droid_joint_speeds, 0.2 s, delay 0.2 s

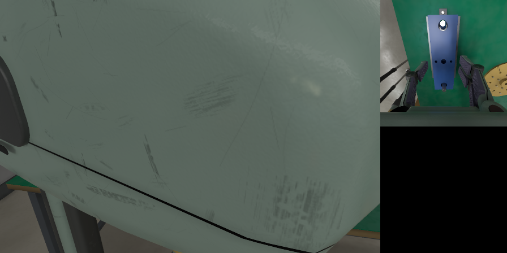R joints -46 106 -95 77 -73 88 13, 275 597 130, 0 0 -100, 94 34 0, 70. Torso joints 609. Base. Camera -267 -175 552, 75 54 -38, 56 -82 -5

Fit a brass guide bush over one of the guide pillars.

[-0.01, 0.03, 0.02, -0.03, 0.02, 0.04, -0.01, 0.49, 0.000, 0.000, 0.000, 0.00]
